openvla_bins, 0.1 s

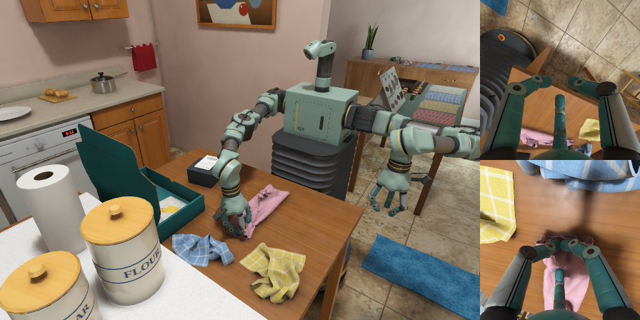R -3 241 968, 16 90 41, -45 -30 84, 35, tips 0 -8 147, 8 4 147, -53 29 147. L 469 155 904, 1 87 49, 38 45 -81, 30, tips 0 23 146, 20 -12 146, -20 -12 147. Base. Camera 710, -1 -87 -50

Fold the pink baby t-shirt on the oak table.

128 128 128 128 128 128 45 128 128 128 128 128 128 123 132 130 128 128 128 128 128 128 54 128 128 128 128 128 128 128 128 128 128 128 128
